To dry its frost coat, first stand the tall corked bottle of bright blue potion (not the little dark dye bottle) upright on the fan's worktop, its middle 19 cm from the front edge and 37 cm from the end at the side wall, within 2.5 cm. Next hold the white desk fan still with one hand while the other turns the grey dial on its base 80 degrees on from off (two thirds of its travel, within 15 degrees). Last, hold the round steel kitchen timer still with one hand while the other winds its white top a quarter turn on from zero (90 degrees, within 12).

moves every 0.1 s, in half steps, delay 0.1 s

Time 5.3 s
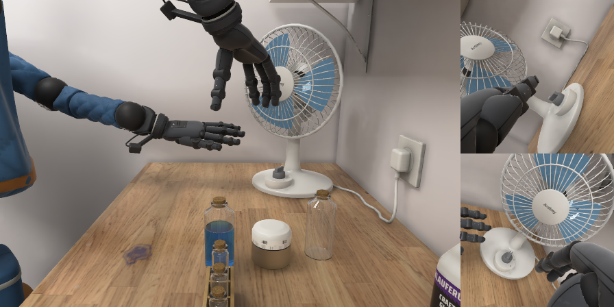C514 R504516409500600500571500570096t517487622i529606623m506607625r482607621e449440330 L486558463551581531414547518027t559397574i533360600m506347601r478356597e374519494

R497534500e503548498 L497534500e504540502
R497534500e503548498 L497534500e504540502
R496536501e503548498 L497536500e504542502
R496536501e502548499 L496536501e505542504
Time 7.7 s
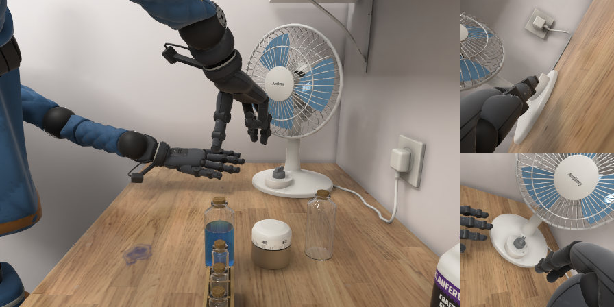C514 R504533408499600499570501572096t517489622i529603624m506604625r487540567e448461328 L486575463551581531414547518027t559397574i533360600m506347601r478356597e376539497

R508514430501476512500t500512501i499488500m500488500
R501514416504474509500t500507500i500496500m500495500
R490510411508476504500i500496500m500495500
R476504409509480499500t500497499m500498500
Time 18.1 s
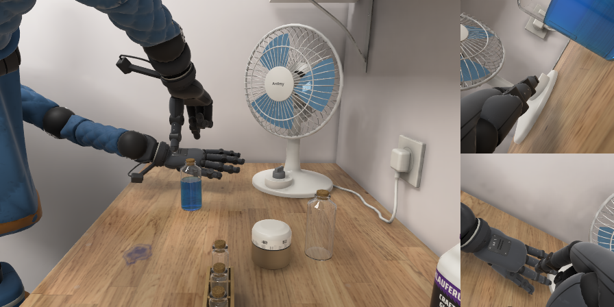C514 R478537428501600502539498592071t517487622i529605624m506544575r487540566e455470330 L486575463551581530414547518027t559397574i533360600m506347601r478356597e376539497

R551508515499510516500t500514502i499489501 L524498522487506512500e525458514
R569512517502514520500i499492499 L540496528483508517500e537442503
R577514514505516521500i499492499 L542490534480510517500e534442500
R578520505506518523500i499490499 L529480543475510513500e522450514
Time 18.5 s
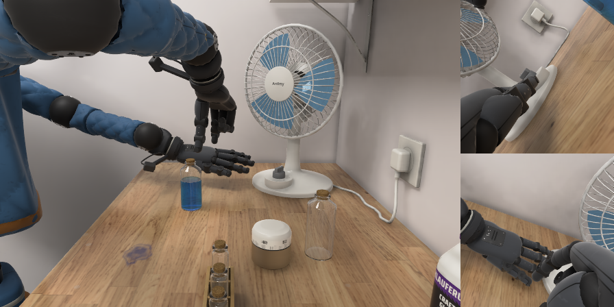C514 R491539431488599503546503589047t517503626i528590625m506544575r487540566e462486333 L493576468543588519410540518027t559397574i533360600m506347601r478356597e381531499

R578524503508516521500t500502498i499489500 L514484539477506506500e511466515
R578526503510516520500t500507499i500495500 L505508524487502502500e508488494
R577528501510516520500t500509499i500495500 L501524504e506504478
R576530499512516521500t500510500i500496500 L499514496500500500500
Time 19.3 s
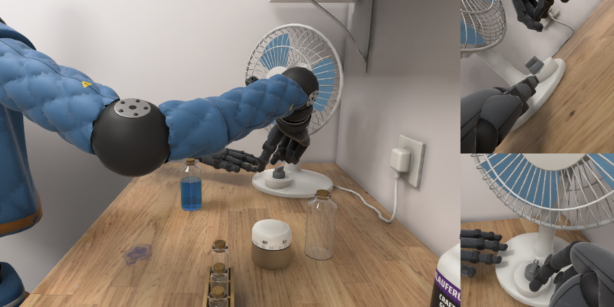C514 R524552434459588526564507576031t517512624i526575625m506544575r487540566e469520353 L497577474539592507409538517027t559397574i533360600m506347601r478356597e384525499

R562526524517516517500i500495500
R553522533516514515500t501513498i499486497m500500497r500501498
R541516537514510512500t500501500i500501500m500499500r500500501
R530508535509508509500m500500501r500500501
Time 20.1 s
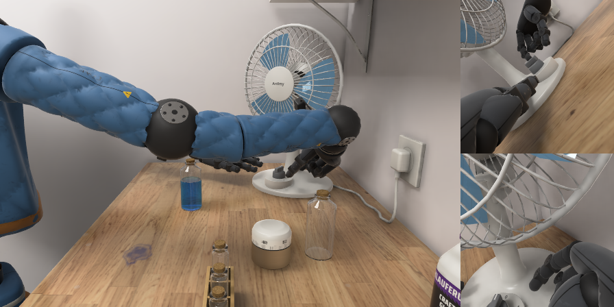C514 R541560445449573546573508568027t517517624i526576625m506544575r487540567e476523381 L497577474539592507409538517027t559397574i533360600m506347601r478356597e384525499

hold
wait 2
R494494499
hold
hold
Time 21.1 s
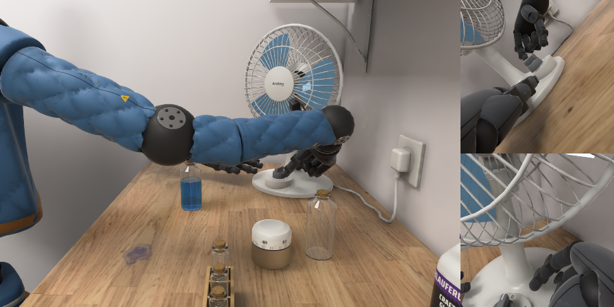C514 R537560448449573545572508569027t517517624i526576625m506544575r487540567e475524379 L497579474539592507409537517027t559397574i533360600m506347601r478356597e384525498

R466502525 L496524498i500501500
R481500511 L494514499500498500500i500497496
R492498503 Li500498497
Li500498497
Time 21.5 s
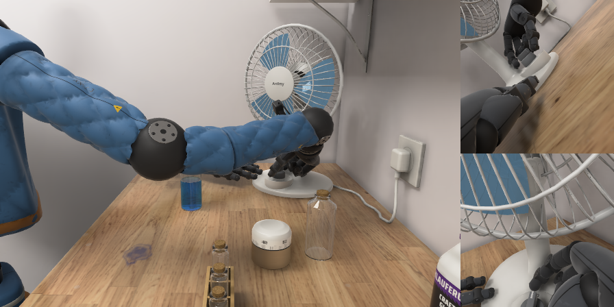C514 R531562453449573545572508569027t517517624i526576625m506544575r487540567e472529376 L497583474540591506409539516028t559397574i533358598m506347601r478356597e384527495

Li500499498
Li500499497
Li500499497
Li500499497
R500498500 Li500499497
Li500500497
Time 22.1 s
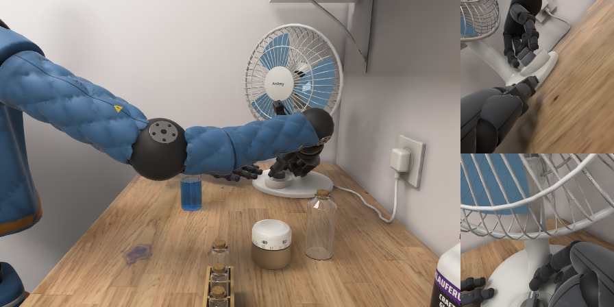C514 R532562453449573545572508569027t517517624i526576625m506544575r487540567e472529376 L497583474541591506409539516029t558397574i533357597m506346600r478356597e384528495

Li500499496m500502501
Lm500502502
Li500501499m500503503
L494500499i500501502
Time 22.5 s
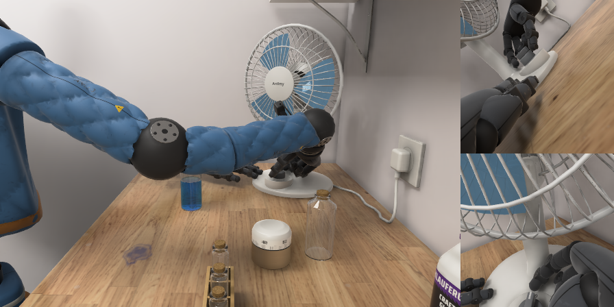C514 R532562453449573545572508569027t517517624i526576625m506544575r487540567e472529376 L497584474540591507409539516029t558397574i534356593m506345599r478356597e384528494

L494502499i500501504
Li500500503
L493504500m500503504
Li500502502
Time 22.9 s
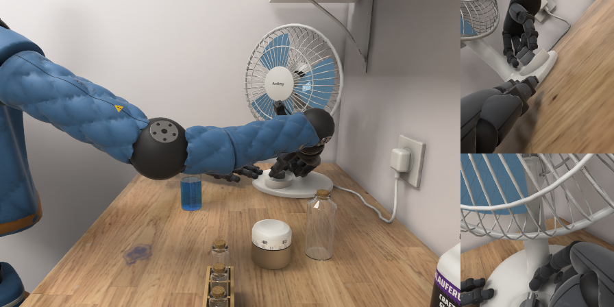C514 R532562453449573545572508569027t517517624i526576625m506544575r487540567e472529376 L497584474540591507409539516030t558397574i534356595m506346599r478356597e384528494

Li500501501
Li500502502m500505506
Li500503504
Lm500506507
Rt500506500i500495500 L493506500i500503504
hold
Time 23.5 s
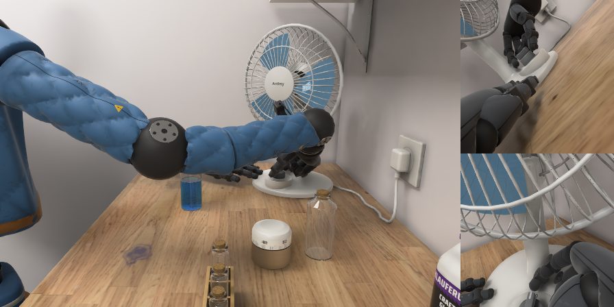C514 R532562453449573545572508569027t517517624i526576625m506544575r487540567e472529376 L498584474541591507410540517029t558397574i533356595m506346600r478356597e384528494

Rt500506500i500495500 Li500503504
Rt500504500i500495500 Lm500506507
Rt500504500i500496500 Li499504504
Rt500499500i500495500 L492508499i499506506
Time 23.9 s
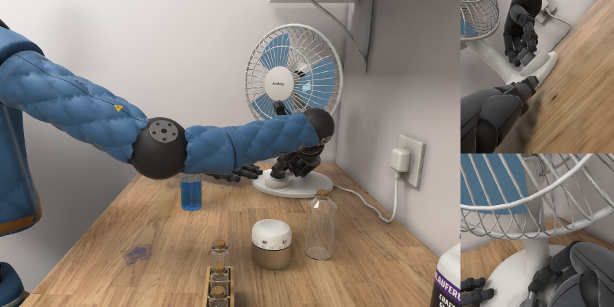C514 R532562453449573545572508569018t517523624i526570625m506544575r487540567e472529376 L498584474542591506410540517029t558397574i533356596m506346600r478356597e384528493

Ri500495500 Li499505504
Rt500501500i500499500 Li500503503
Rt500508498i499495498m500500499r500500499
Rt501514497i499489496m500500497r500500497 Li499504504
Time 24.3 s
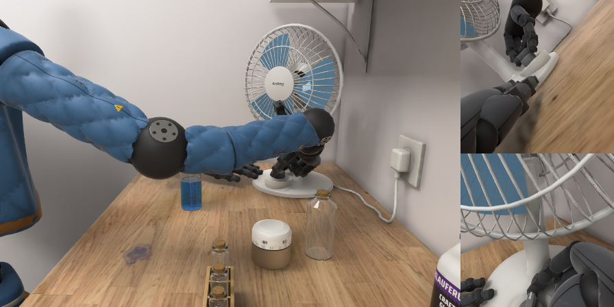C514 R532562453449573545572508569016t517522624i525566625m506544575r487540567e472529376 L498584474542590506410541516028t558397574i533357596m506346601r478356597e384528493

Rt501517496i499485495 L491506501i500503504
R497496500m500500497r500500497 Lm500506506
Rm500500497r500500497 Li499504504
Rm500500497r500500497 Li499504504m500506506
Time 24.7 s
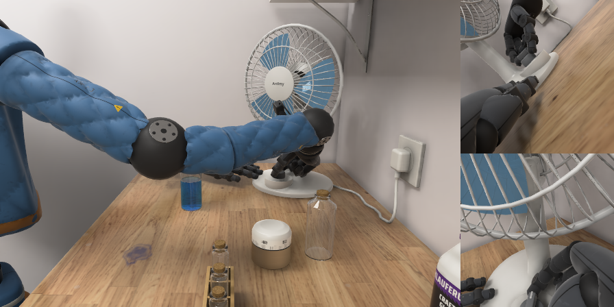C514 R532562453449573545572508569013t516525623i525566624m506544572r487540563e472529376 L498584474542590506410541516028t558397574i533357596m506347601r478356597e384528493

Rm500500497r500500497
hold
Rm500500497r500501497
R497496500498504497500
R496496498495514494500t503515497m500500497r500501498e495500469
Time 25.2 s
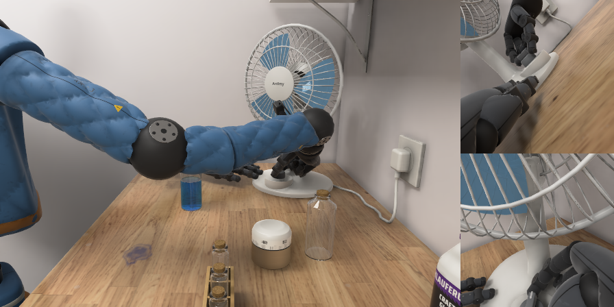C514 R532562453449573545572508569014t516525623i525565624m506544568r487541559e472529376 L498584474542590506410541516028t558397574i533357596m506347601r478356597e384528493

R495496496491524491500
R495496496490530490500m500501498r500501499
R493496497491534491500 Li499504504
R493496497493536493500 Lm500506507
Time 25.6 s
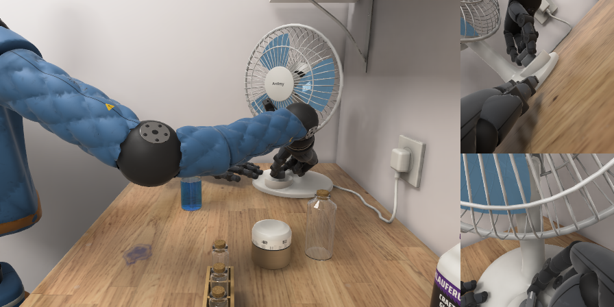C514 R532562453461579548583507556014t517525624i525565624m506544565r487542557e470529367 L498584474542590506410541516028t558397574i533357596m506347601r478356597e384528493

R493496497494538495500 Li499504505
R492496499495538496500
R492496499496538498500
R493498500496538498500
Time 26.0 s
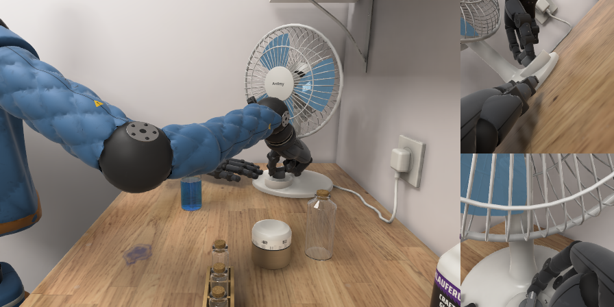C514 R531561452479583552595505530014t517525624i525566624m506545564r487542557e468528359 L498584474542590506410541516028t558397574i533358597m506347601r478356597e384528493

R494498499496538498500
R494496499497538500500 Li499503504m500506506
R494496499497538500500
R494498499497538500500 Li500503503
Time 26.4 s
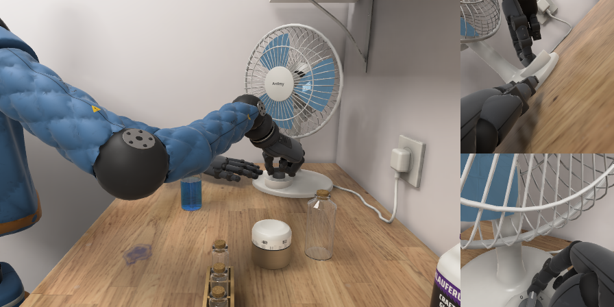C514 R531561452495584554600505502014t517525624i525566624m506545564r486542557e467531359 L498584474542590506410541516028t558397574i533357597m506347602r478356597e384528493

R493498500497538500500 Li499506506
R493498500498538501500 Li499505505
R493498500500538500500 Li500503503
R493498500500536500500 L488508501
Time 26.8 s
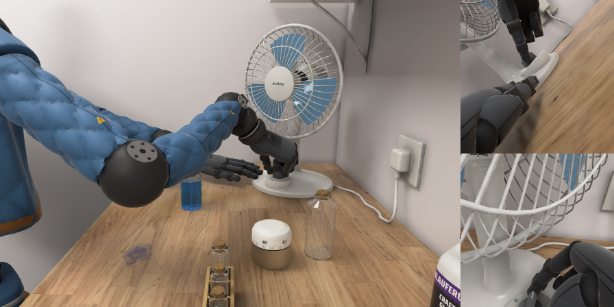C514 R530561452510585552596505473014t517525624i525566624m506545564r486542557e466536365 L498584474542590506410541517028t558397574i533358597m506347602r478356597e384528493

R493498500502536499500
R493498500505534496500 L491506501
R494498499505530496500 L491506501m500506506
R494498499506526498500
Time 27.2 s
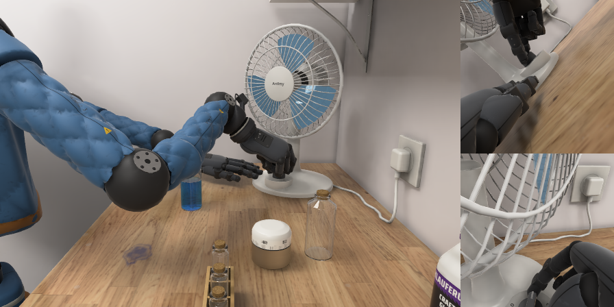C514 R530561452525584549586505448014t517525624i525566624m506545564r486542557e464541372 L498584474542591506410540516028t558397574i533357596m506347601r478356597e384528493

R496498501506518498500
R497498500502508499500
Li499503503m500506507
hold
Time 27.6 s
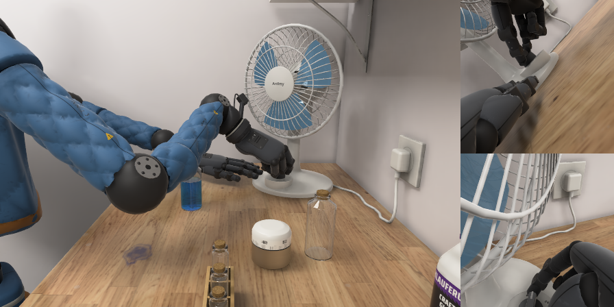C514 R530561452532582548578506437014t517525624i525565624m506545564r486542557e463543376 L498584474542591506410540517028t558397574i533357597m506347601r478356597e384528493

hold
hold
hold
hold
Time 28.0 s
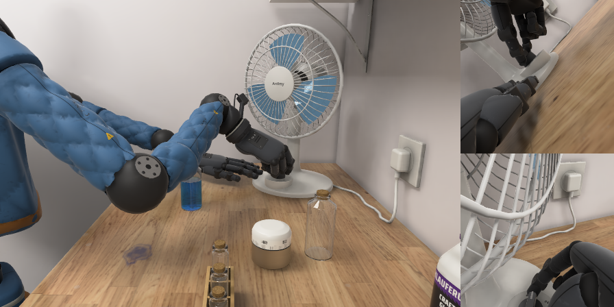C514 R530561452532582548578506437014t517525624i525565624m506545564r486542557e463543376 L498584474542591506410540517028t558397574i533358596m506347601r478356597e384528493

hold
hold
hold
hold
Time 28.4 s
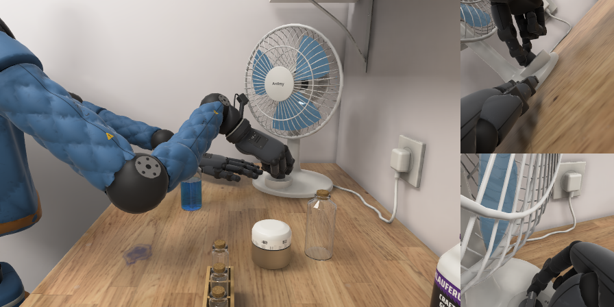C514 R530561452532582548578506437014t517525624i525565624m506545564r486542557e463543376 L498584474542591506410540517028t558397574i533358596m506347601r478356597e384528493

hold
hold
Li499503504
hold
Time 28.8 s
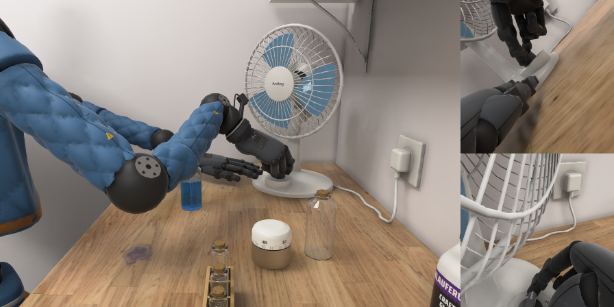C514 R530561452532582548578506437014t517525624i525565624m506545564r486542557e463543376 L498584474542591506410540517028t558397574i533358596m506347601r478356597e384528493

hold
hold
Lm500506506
Li499503503
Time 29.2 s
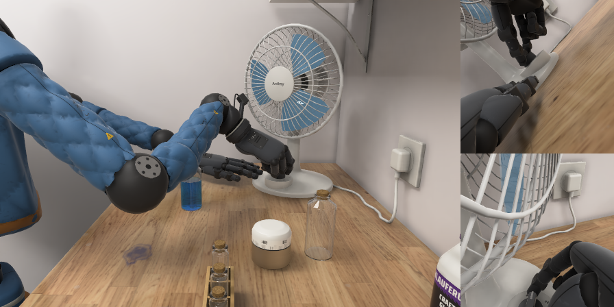C514 R530561452532582548578506437014t517525624i525565624m506545564r486542557e463543376 L498584474542591506410540517028t558397574i533357597m506347602r478356597e384528493

hold
hold
hold
hold
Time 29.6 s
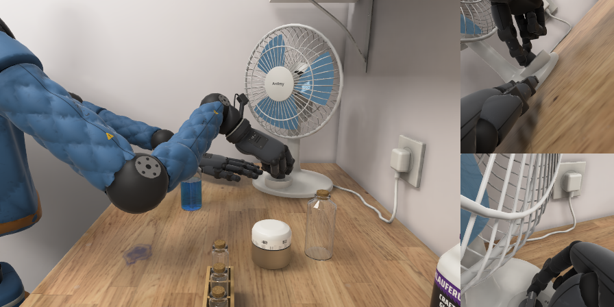C514 R530561452532582548578506437014t517525624i525565624m506545564r486542557e463543376 L498584474542591506410540517028t558397574i533357596m506347601r478356597e384528493

hold
hold
Li499502503
hold
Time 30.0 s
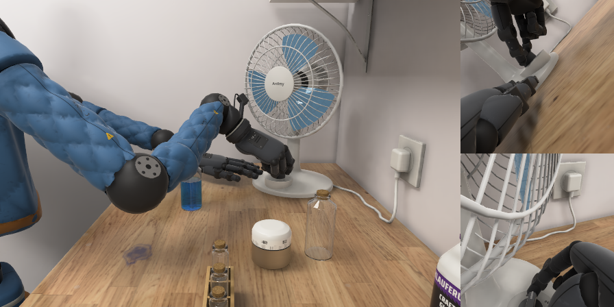C514 R530561452532582548578506437014t517525624i525565624m506545564r486542557e463543376 L498584474542591506410540517028t558397574i533357596m506347601r478356597e384528493

hold
hold
Li499503504
Lm500506507
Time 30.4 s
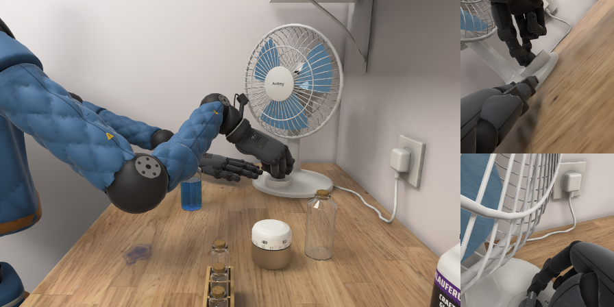C514 R530561452532582548578506437014t517525624i525565624m506545564r486542557e463543376 L498584474542591506410540517028t558397574i533357597m506347601r478356597e384528493

Li499504504
Li499506506
Li499505504
Li500501501
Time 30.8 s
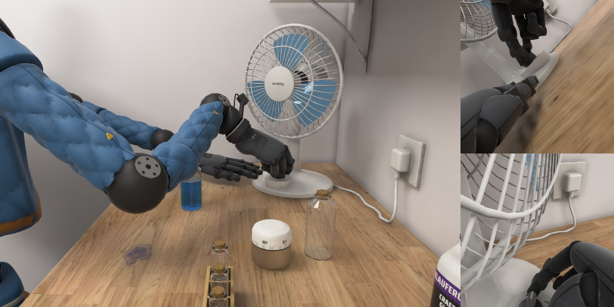C514 R530561452532582548578506437014t517525624i525565624m506545564r486542557e463543376 L498584474542591506410541517028t558397574i533358597m506347602r478356597e384528493

Li500502501m500505505
hold
Li499502502
Li500501502m500506506
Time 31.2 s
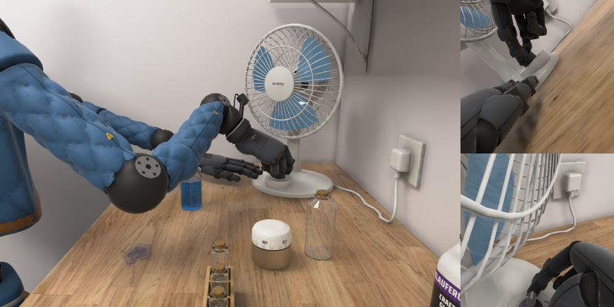C514 R530561452532582548578506437014t517525624i525565624m506545564r486542557e463543376 L498584474542591506410540517028t558397574i533358596m506347601r478356597e384528493

Rt503516496i499487496m500500499r500501499 Li500501502
Li499503503
Li499503503m500506507
hold
